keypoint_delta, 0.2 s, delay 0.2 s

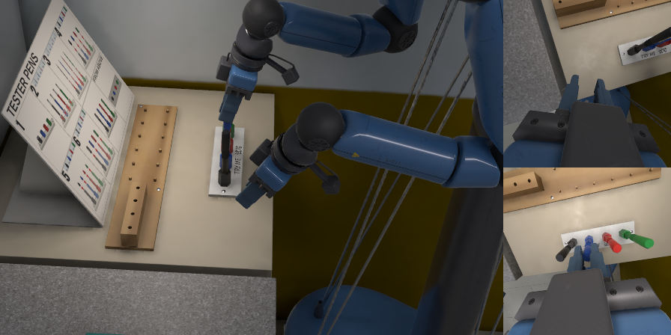R -5 933 1230, -26 96 0, 3 1 100, 15. L 41 939 1007, -44 87 23, 46 0 89, 30. Base. Camera 1943, 3 66 75, 100 -5 0

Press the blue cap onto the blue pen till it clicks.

R500516500500500515499500485 B500500500
